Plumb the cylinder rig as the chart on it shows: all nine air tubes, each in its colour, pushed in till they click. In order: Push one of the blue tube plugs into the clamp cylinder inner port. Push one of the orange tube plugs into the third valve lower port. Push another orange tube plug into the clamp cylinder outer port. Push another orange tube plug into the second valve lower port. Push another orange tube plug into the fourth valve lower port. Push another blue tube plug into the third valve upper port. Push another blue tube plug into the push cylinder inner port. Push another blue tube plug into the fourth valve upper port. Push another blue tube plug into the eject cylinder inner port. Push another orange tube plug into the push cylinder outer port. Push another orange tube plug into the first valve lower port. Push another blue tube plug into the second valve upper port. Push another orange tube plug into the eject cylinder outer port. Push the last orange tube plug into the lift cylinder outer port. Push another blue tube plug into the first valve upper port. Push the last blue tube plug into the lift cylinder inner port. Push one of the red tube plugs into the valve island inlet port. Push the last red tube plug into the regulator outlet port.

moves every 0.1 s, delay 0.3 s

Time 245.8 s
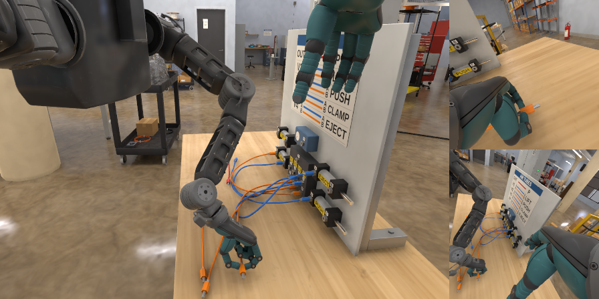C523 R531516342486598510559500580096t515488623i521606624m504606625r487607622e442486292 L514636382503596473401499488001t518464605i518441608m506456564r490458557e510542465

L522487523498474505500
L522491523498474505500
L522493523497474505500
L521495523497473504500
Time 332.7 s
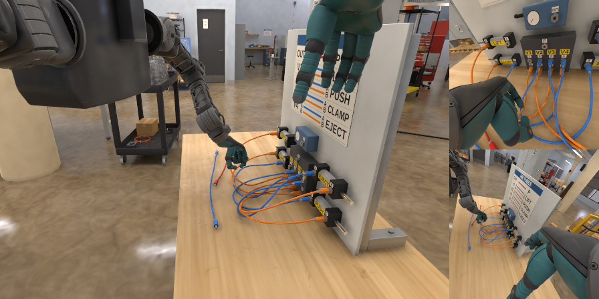C523 R532516342486598510559500580096t515488623i521606624m504606625r487607622e442486292 L513619480511595470427487433009t517470607i518436608m506457574r490460566e463538558

L478511458502518497500e496525480
L478512459501517497500e496524479
L479513461501516497500e497522480
L483515468501514497500e497518481
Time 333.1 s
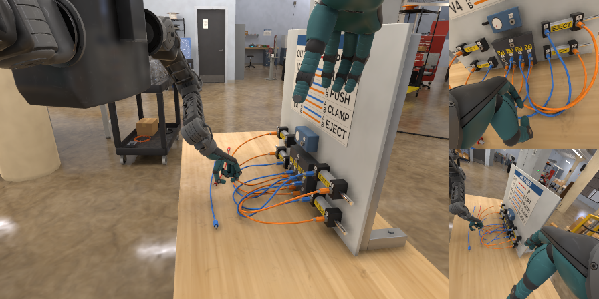C523 R532516342486598510559500580096t515488623i521606624m504606625r487607622e442486292 L503624462507596472411494455009t517470607i518436608m506457574r490460566e461551550

L488519477500510498500e497513485
L493520487500506499500e498509490
L497516495e499505494
L499510500
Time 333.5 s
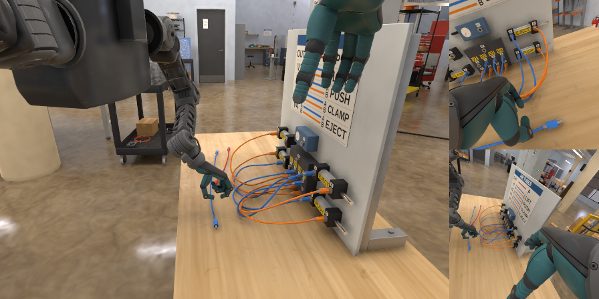C523 R532516342486598510559500580096t515488623i521606624m504606625r487607622e442487292 L494630445505596473402499478009t517470607i518436607m506457574r490460566e459560541

hold
L500501500
hold
L500500500
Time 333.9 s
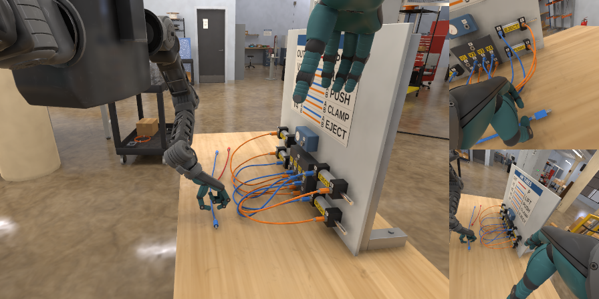C523 R532516342486599510559500580096t515488623i521606624m504606625r487607622e442486292 L492637442505596473401500483009t517470607i518436607m506457574r490460566e459563538

L500502498
L501505494500501500500
L503509489500503500500
L504512487500503499500
L503514489500502499500
